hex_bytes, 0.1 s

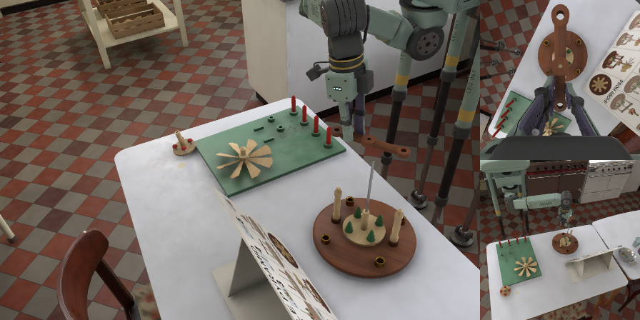R 183 545 722, 11 99 -8, -59 0 -81, 17. Base. Camera 846, -6 64 77, 100 9 0

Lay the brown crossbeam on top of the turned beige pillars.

8348208628097E97E0EE2800800800
